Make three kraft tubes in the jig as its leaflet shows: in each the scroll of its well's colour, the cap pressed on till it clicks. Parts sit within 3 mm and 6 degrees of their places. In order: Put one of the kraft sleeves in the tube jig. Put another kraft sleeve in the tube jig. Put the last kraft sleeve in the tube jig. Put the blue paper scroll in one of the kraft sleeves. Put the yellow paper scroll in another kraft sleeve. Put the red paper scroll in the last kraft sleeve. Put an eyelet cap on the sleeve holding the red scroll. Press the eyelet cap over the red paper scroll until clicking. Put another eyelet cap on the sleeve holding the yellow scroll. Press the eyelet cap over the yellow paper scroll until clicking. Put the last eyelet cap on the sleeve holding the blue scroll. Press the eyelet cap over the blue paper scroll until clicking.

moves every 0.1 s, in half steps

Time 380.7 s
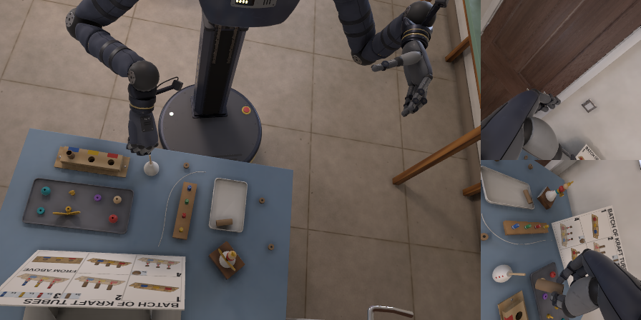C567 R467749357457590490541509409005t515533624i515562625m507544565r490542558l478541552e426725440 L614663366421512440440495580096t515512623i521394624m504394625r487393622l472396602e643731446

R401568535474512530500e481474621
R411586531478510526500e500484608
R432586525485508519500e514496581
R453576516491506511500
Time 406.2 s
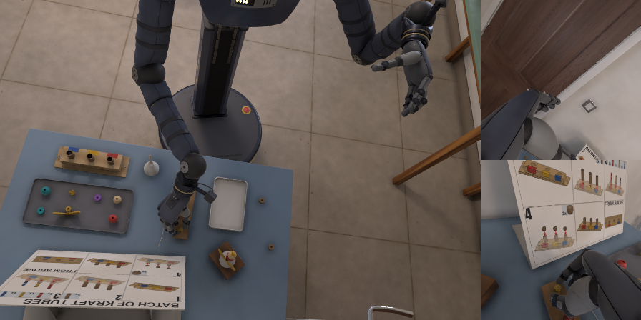C567 R503787308526591467422500438005t515532625i516559626m507544574r490540566l478539559e473741412 L614663366421512440440495579096t515512623i521394624m504394625r487393622l472396602e643731446

Rt500505500i501494500
Rt500501500i500496500
Rt500504499i500495498m500500499r500500499
Rt500507497i501492496m500500497r500500497l501500497
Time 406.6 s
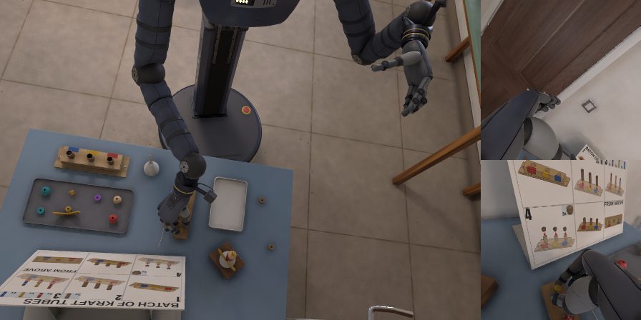C567 R503787308526591467422500438002t515532625i516556626m507544574r490540566l478539559e473741412 L614663366421512440440495579096t515512623i521394624m504394625r487393622l472396602e643731446

R500498500t501508497i501494497
R500484500t501510498i501492498m500500497r500500497
R500468502m500500497r500500497l500500498
R496450504500502500500i502491497m500500497l500500498
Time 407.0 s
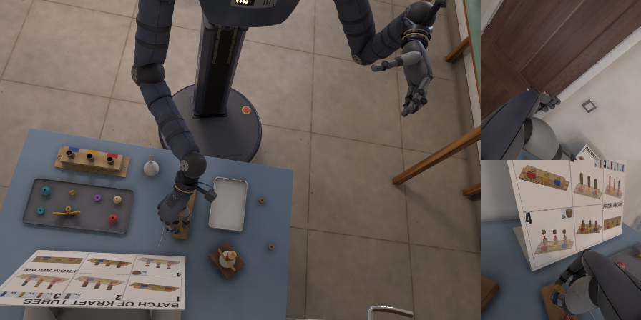C567 R503783308526591467421500438001t515534625i516557626m507544570r490540562l479539556e472740412 L614663365421512440440495580096t515512623i521394624m504394625r487393622l472396602e643731446

R487438511502504500500t501508498i502490497m500500497r500500497l500501498
R460434531504510502500
R430438553506516502500i501491497m500500497r500501498l500501498e456504529
R411454567508520503500e445504540
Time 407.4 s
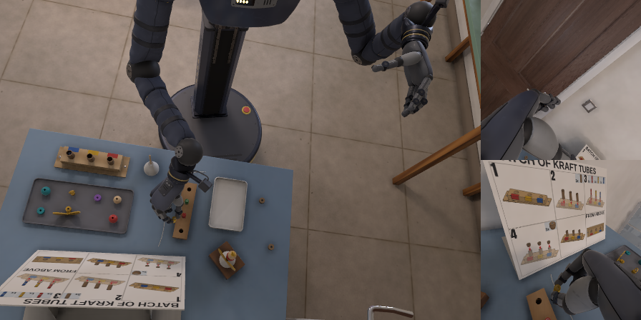C567 R494770314523592467417500444001t515534625i517556626m507544567r490540560l479540554e467741415 L614663365421512440440495580096t515512623i521394624m504394625r487393622l472396602e643731446

R404468573508522503500e446502548
R402482575510522505500m500501498r500501499l500501499
R402490575510522505500
R400496575510522505500
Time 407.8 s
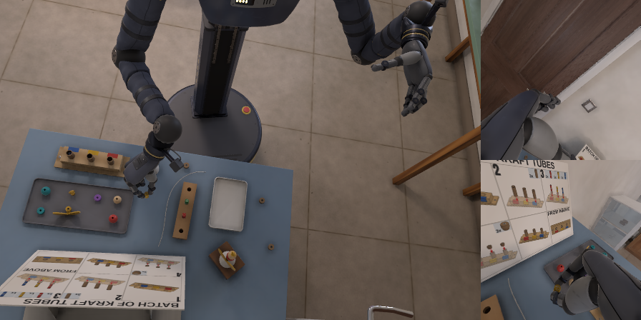C567 R474765330516594470409501458002t515534625i516556626m507545565r490541558l478541552e456741427 L614663366421512440440495580096t515512623i521394624m504394625r487393622l472396602e643731446

R400498575508522505500r500501499
R400502575508522503500e449488564
R400508577508520503500e449484566
R398510575508520505500e455480569
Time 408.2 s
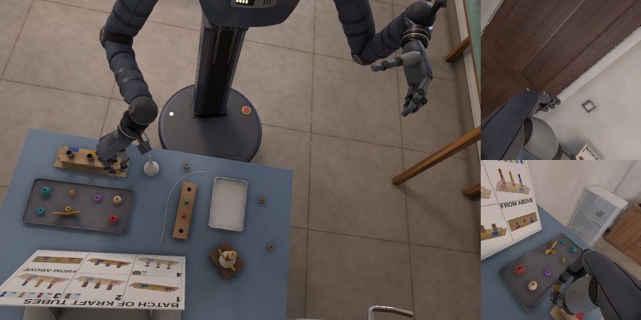C567 R453765347509596473404501472002t515534625i516556626m507545564r490542558l478542552e446739441 L614663366421512440440495580096t515512623i521394624m504394625r487393622l472396602e643731446

R402512571508518505500
R419512560506516502500
R438512547506512502500
R455510535504508502500
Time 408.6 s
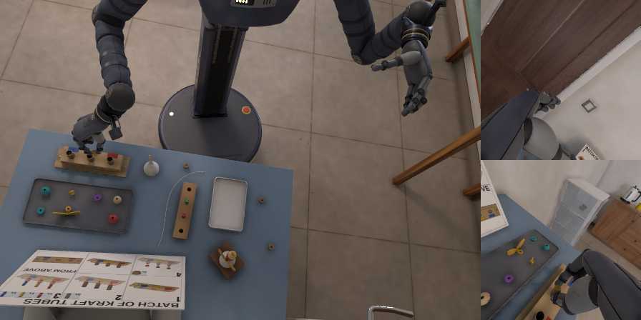C567 R435768360505597476401501483002t515534625i516556626m507545564r490542557l478542552e440735454 L614663366421512440440495580096t515512623i521394624m504394625r487393622l472396602e643731446

R468508524502506502500
R483504513
hold
hold
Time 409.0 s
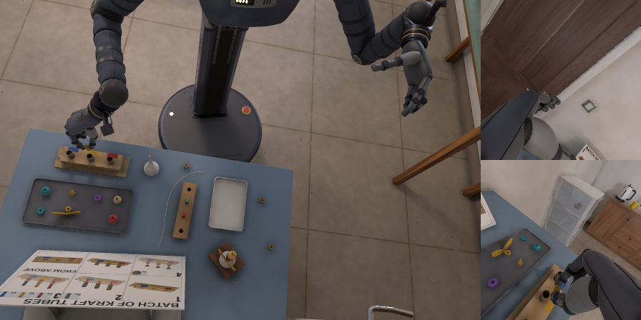C567 R431769363503597477401500486002t515534625i516556626m507545564r490542557l478542552e440734457 L614663366421512440440495580096t515512623i521394624m504394625r487393622l472396602e643731446

hold
R498506498502500496500
R496510494503502492500
R499510486
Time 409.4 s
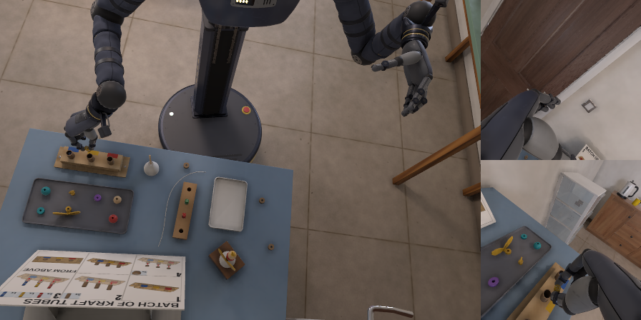C567 R430770363506597478401503487002t515534625i516556626m507545564r490542557l478542552e440734456 L614663366421512440440495580096t515512623i521394624m504394625r487393622l472396602e643731446

R501510482e498502480
R503512486
R501510492
R500508496
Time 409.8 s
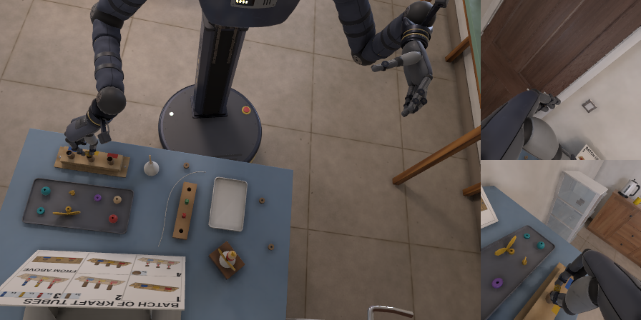C567 R431773360506597478401503487002t515534625i516556626m507545564r490542557l478542552e440735454 L614663365421513440440495579096t515512623i521394624m504394625r487393622l472396602e643731446

R500508498496500500500t502509497
R500510502490500499500
R500510506484500497500
R499510510478500496500
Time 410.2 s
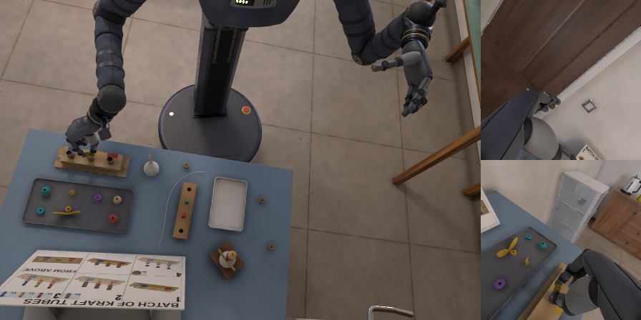C567 R431775360508595470401504487002t515534625i516556626m507545564r490542557l478542552e441735457 L614663365421513440440495580096t515512623i521394624m504394625r487393622l472396602e643731446

R499512512478500496500
R499516510482500497500
R498520506488500499500
R500520504494500500500
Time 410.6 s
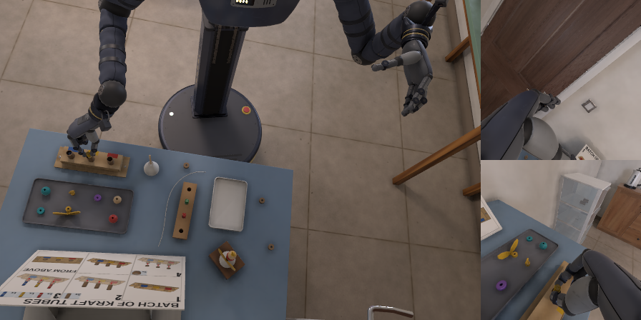C567 R430778361509591459401503486002t515534625i516556626m507545564r490542557l478542552e444735465 L614663366421512440440495580096t515512623i521394624m504394625r487393622l472396602e643731446

R500516500
R500510500
hold
hold
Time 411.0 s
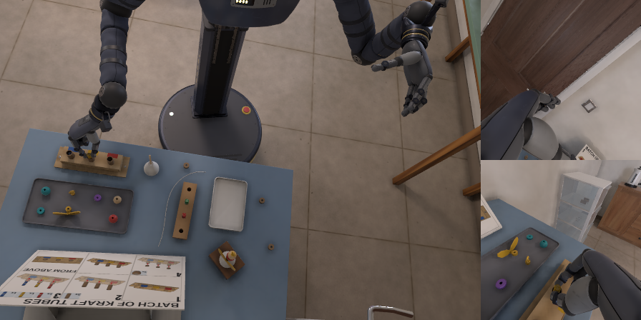C567 R430780361509591459401504486002t515534625i516556626m507545564r490542557l478542552e445735466 L614663366421512440440495579096t515512623i521394624m504394625r487393622l472396602e643731446

hold
R500498500t501505499i501496499
R500496500t499500500i500499500
Rt500498500i500501500
R500496500t500497500i499502500
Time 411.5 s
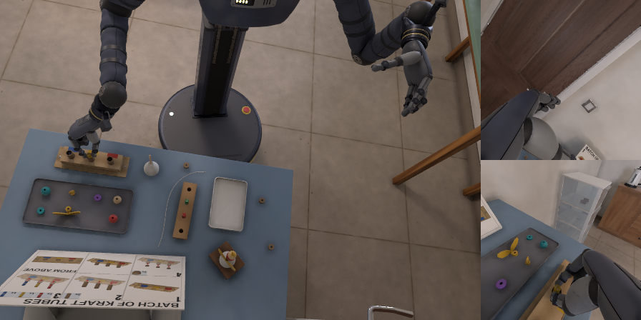C567 R430779361509591459401504486004t515532625i516557626m507545564r490542557l478542552e445735466 L614663366421512440440495580096t515512623i521394624m504394625r487393622l472396602e643731446

R500482500t500496500i499504500e490494499
R504466498t500493499i499510499m500500502r500500502l500500502e486492497
R523458490500496500500t500495499m500499505r500500503l500498504
R546458477500494502500t500498500m500500504r500499504l500499503
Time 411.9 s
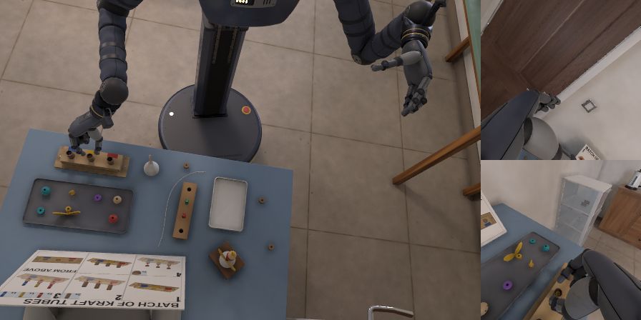C567 R434772360510591459401504484014t515526624i515566625m507544567r490542560l478540555e443734465 L614663366421512440440495580096t515512623i521394624m504394625r487393622l472396602e643731446

R579458460500492502500m500499506r500500504l501498504
R606460448500488502500m499499505r500500502e529530430
R619464441500488500500t500501500r500500502l501499503e538530419
R619470441498488500500r500500502e548528415
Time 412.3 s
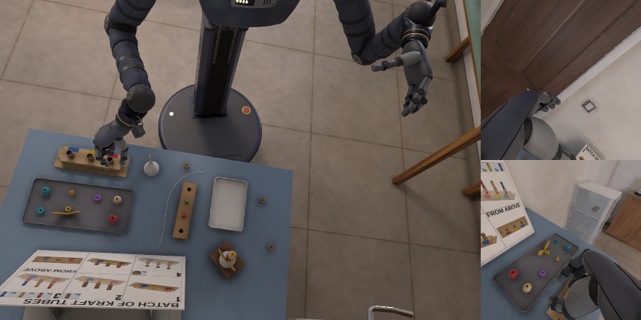C567 R456764349512591460403502477014t515526625i515567625m506543573r490542563l479539558e449740451 L614663365421513440439495579096t515512623i521394624m504394625r487393622l472396602e643731446

R621478439498488502500m500500502l500500502e560526416
R623486439500486502500r500499501e566520417
R623498437500486500500i500499500r500499501e570512421
R619512439500488500500e572508429
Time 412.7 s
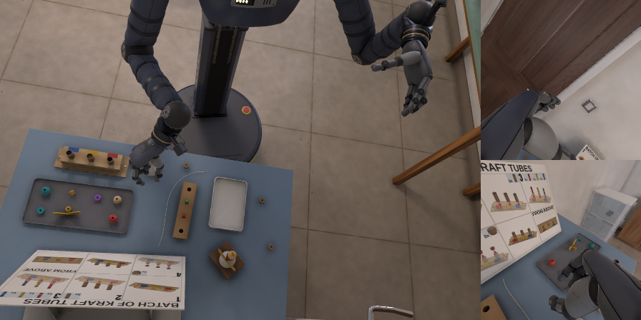C567 R482762335514591461405501468013t515527624i515567625m506543574r490541565l479539560e463744433 L614663366421513440439495579096t515512623i521394624m504394625r487393622l472396602e643731446

R615534438498488500500r500499501e559500436
R605554442498488502500e537492437
R578572454500492500500e510486443
R549580468500494500500e505488460
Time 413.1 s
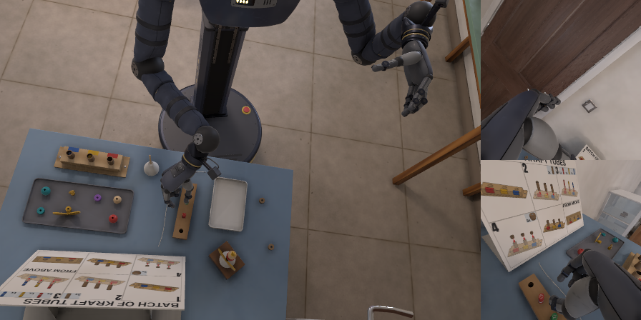C567 R502775324516591461408500461013t515527624i515567625m506543574r490540566l479539560e471743419 L614663365421512440439495579096t515512623i521394624m504394625r487393622l472396602e643731446

R524570476e500490474
R511554481e498492476
R503540484e497494482
R503530490e503496490
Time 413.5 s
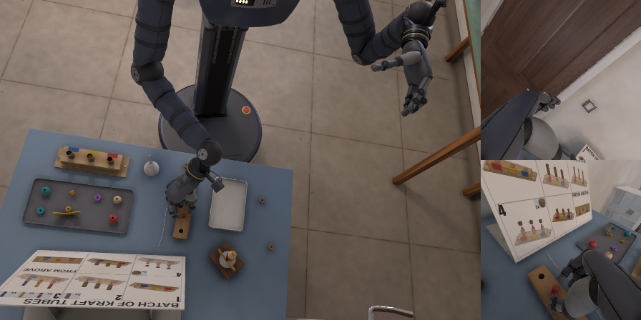C567 R504786320516591461408499460013t515527624i515567625m506543574r490540566l479539560e472741414 L614663366421512440439495579096t515512623i521394624m504394625r487393622l472396602e643731446

R502514496
R500504500
hold
R500500500
Rt500504500i500497500
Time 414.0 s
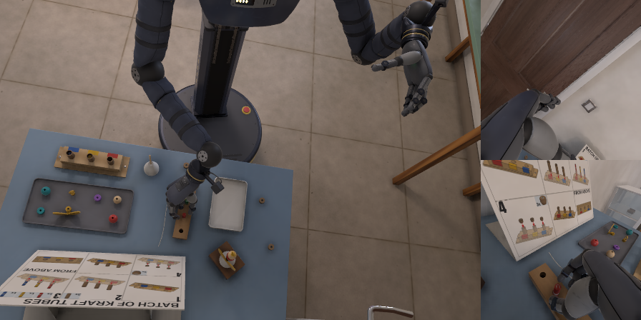C567 R505787319516591461408500460013t515527624i515567625m506543574r490540566l479539560e472741414 L614663366421512440440495579096t515512623i521394624m504394625r487393622l472396602e643731446

Rt500505500i500496500
Rt500505500i500496500
Rt500505500i500496500
Rt500504500i500495500
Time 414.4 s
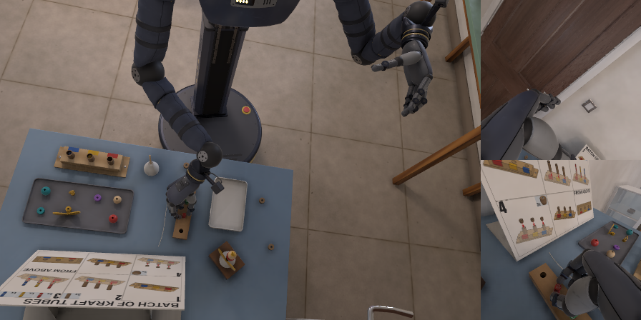C567 R505787319516591461408500460005t515533624i516562625m506543574r490540566l479539560e472741414 L614663366421512440440495580096t515512623i521394624m504394625r487393622l472396602e643731446

Rt500504500i500495500
Rt500504500i501495500
Rt500501500i500498500
Rt500505498i501496498m500500499r500500499l500500499
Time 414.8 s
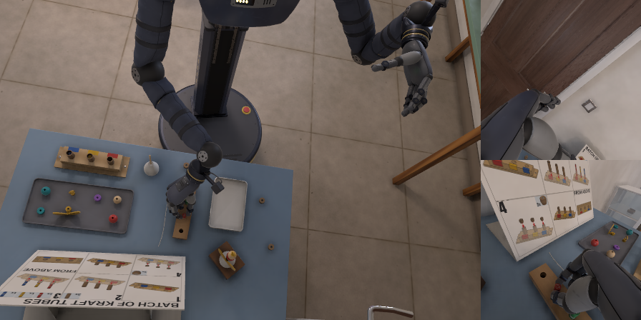C567 R505787319516591461408500460001t515535625i516559626m506543574r490540566l479539560e472741414 L614663366421512440440495579096t515512623i521394624m504394625r487393622l472396602e643731446

Rt501507497i501493497m500500497r500500497l501500497
R500498500
R500486500t501508498i501493498m500500497r500500497
R498470500m500500497r500500497l500500497
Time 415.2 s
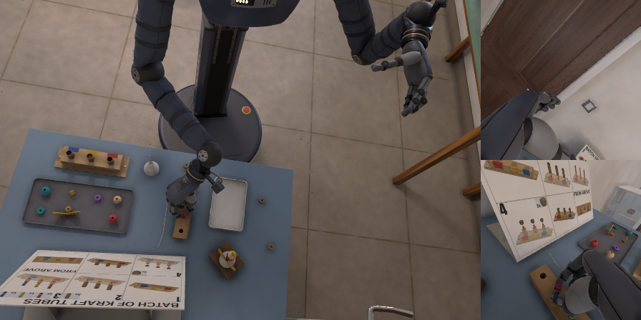C567 R505785319517591461408500460000t515536624i516558625m506544571r491540562l479539557e472741413 L614663365421512440440495579096t515512623i521394624m504394625r487393622l472396602e643731446

R494454504m500500497
R485444511502502500500m500500497r500500497
R456442531506502502500m500500497l500501498
R426446549508504503500e436498527
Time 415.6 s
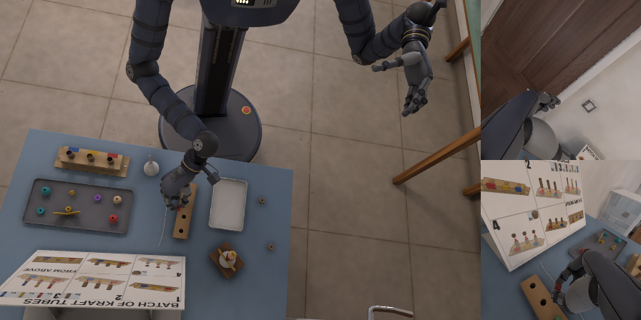C567 R498773324515592463408500461000t515536624i516559625m506544568r491540559l479540554e468741415 L614663365421512440440495580096t515512623i521394624m504394625r487393622l472396602e643731446

R411454561510504503500m500500497r499501499e425494538
R407462565510504505500e424490544
R405468565510504505500t501507498m500501498r500501499l500501499e424486548
R405474565510504505500e424482552
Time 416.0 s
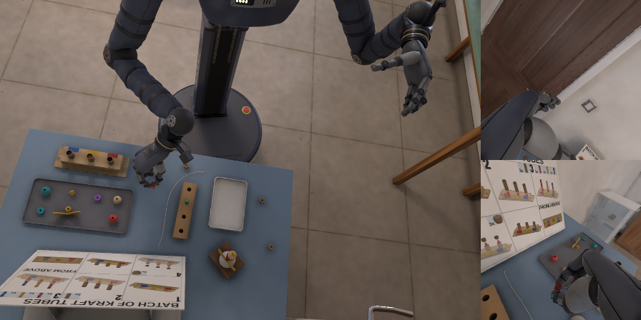C567 R478765338512594469407500464000t515536624i516559625m506544565r490541558l478541553e452739424 L614663366421512440440495580096t515512623i521394624m504394625r487393622l472396602e643731446

R403480567510504503500e425476559
R403488567510504503500r499501499e425470563
R401498567510504505500
R405508565510504505500
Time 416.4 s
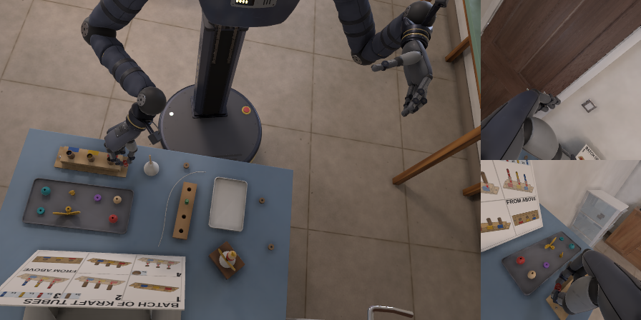C567 R458763353509596475406500467001t515536624i516559625m506545565r490542557l478541552e436733438 L614663366421512440440495580096t515512623i521394624m504394625r487393622l472396602e643731446

R422516554508504503500
R443522540506504502500
R460524527
R475522518e484484525
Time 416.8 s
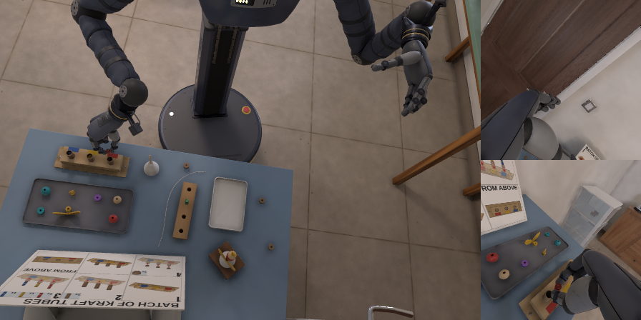C567 R446768361507597478405500469001t515536624i516559625m506545565r490542557l478541552e429727450 L614663366421512440440495580096t515512623i521394624m504394625r487393622l472396602e643731446

R487514509
hold
R500500500
hold
R500500500500500502500
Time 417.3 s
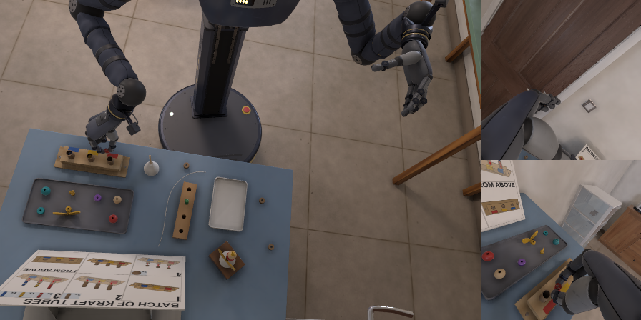C567 R445769362507597478405500469001t515536624i516559625m506545565r490542557l478541552e427726451 L614663366421512440440495579096t515512623i521394624m504394625r487393622l472396602e643731446

R502504500
R504508498500500502500
R507510488
R507512483
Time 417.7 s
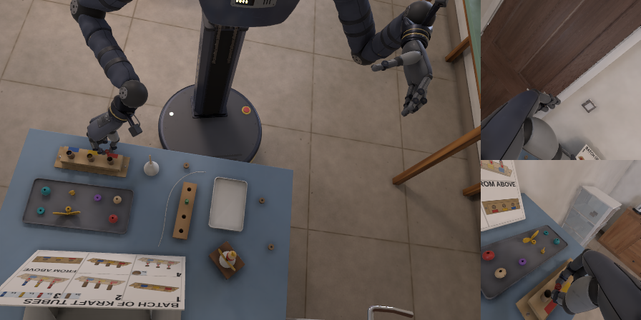C567 R446771361506597478405499469001t515536624i516559625m506545565r490542557l478541552e429727450 L614663366421512440440495579096t515512623i521394624m504394625r487393622l472396602e643731446

R505512484
R503510492
R500510498498500500500
R500510500494500498500
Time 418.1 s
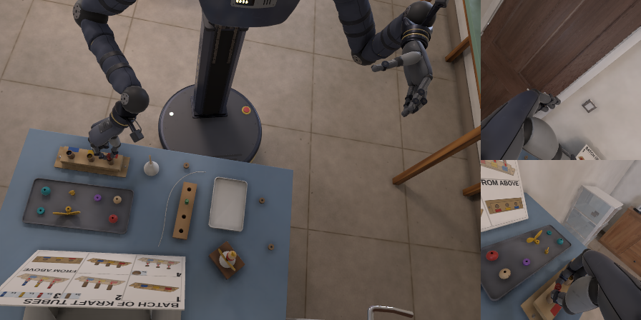C567 R447773358506597478405498469001t515536624i516559625m506545565r490542557l478541552e430728449 L614663365421513440440495579096t515512623i521394624m504394625r487393622l472396602e643731446

R500508502488500497500
R498508506484500495500
R497510510481500493500
R495514512479500492500
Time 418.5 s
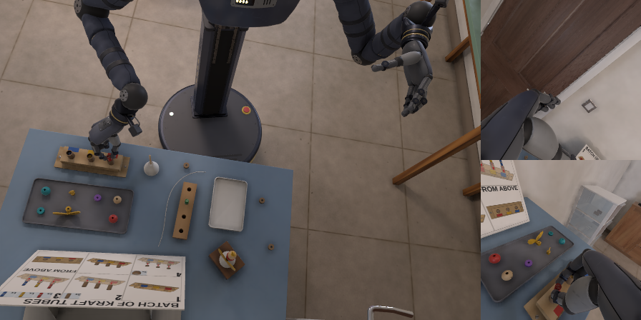C567 R446775359509594468405499469001t515536624i516559625m506545565r490542557l478541552e430728455 L614663365421512440440495580096t515512623i521394624m504394625r487393622l472396602e643731446

R497518510482500495500e497492534
R498520506488500497500e500496520
R498518502
R500516500
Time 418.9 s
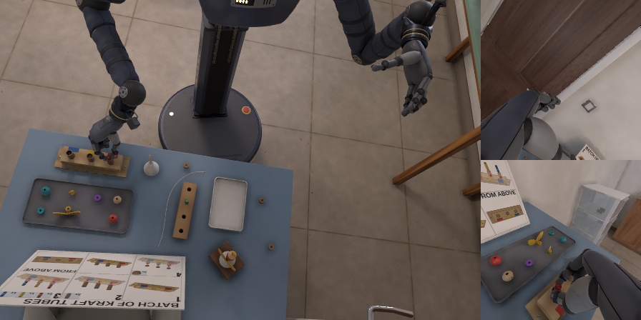C567 R446779360512590459405498469001t515536624i516559625m506545565r490542557l478541552e430727461 L614663366421512440440495580096t515512623i521394624m504394625r487393622l472396602e643731446

hold
hold
hold
Rt500503499i500496499
R500498500t501500500i500499500
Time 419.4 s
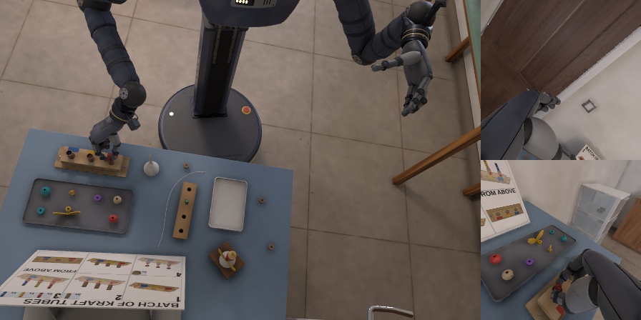C567 R446780360512590459405498469001t515536624i516559625m506545565r490542557l478541552e431727461 L614663366421512440440495579096t515512623i521394624m504394625r487393622l472396602e643731446

Rt500498500i500501500
R500494500t500497500i500503500
R500482500t500496500i500504500
R504470502t500492500i500508500m500500502r500500502l500500502
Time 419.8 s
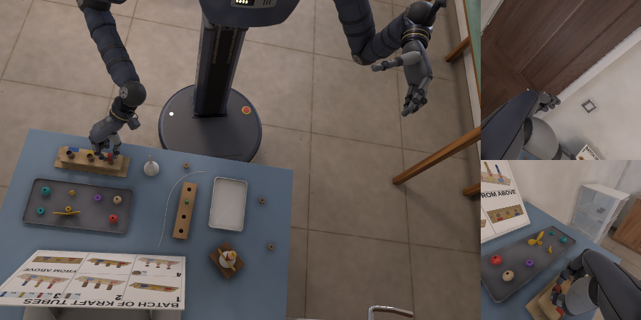C567 R446778360512590459405498469005t515533624i516561625m506545565r490542557l478541552e430727461 L614663366421512440440495579096t515512623i521394624m504394625r487393622l472396602e643731446

R521468512500496500500t500491500i499509500m500499505r501498503l500500503
R542470523502494500500m500500504r500499506l500500503e501498508
R573482540502492500500m500499506l501498505e515508513
R600492552502488500500m500500505r500500504l501498503e531520520
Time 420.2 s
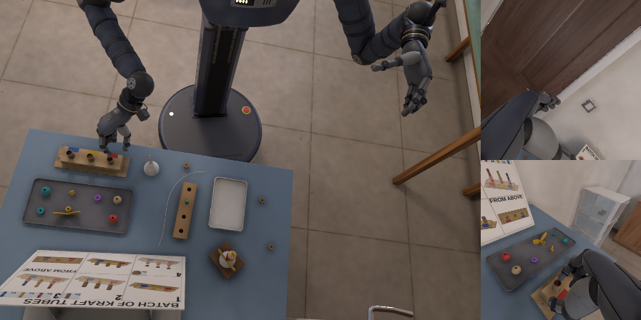C567 R455772365513591460406498465018t515524624i515570625m506544570r490540563l478541556e431727462 L614663365421512440440495580096t515512623i521394624m504394625r487393622l472396602e643731446

R612502557502486500500m500499504l501499503e543526521
R616508553504486500500m500500502r500500502e551530516
R619514541504484500500e558536504
R619522523504482500500l500500501e563540493
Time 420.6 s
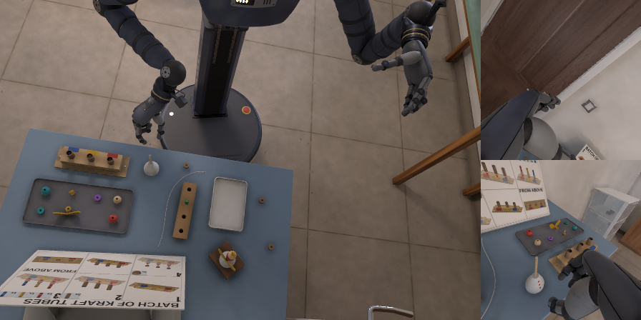C567 R480773376517592464410499456018t515524624i515571625m507543574r490540565l479539559e442733466 L614663366421512440440495579096t515512623i521394624m504394625r487393622l472396602e643731446

R609532490504478502500e561540468
R595542457506474502500e552538446
R569552441506478500500e539530439
R543554441504482498500
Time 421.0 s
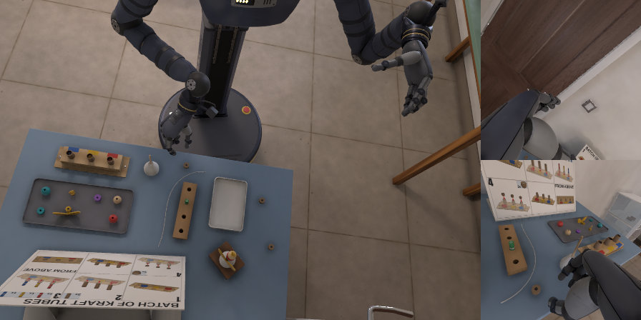C567 R500782369520593470419499442018t515524624i515571625m507543574r490540566l479539560e454741456 L614663366421512440439495579096t515512623i521394624m504394625r487393622l472396602e643731446

R523550458
R512546477
R507536490
R504526494
